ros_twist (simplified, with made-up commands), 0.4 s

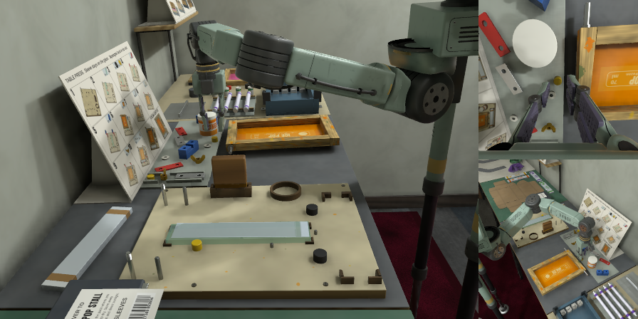R 708 -205 61, 0 0 -100, -100 1 0, 30. Base. Camera 529 888 454, 9 -90 -42, -100 -7 -7

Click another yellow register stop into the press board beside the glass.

twist: {linear: {x: 0.003, y: 0.000, z: -0.045}, angular: {x: 0.00, y: 0.00, z: 0.00}}
gripper: {position: 0.030}
cmd_vel: {linear: {x: 0.000, y: 0.000}, angular: {z: 0.000}}
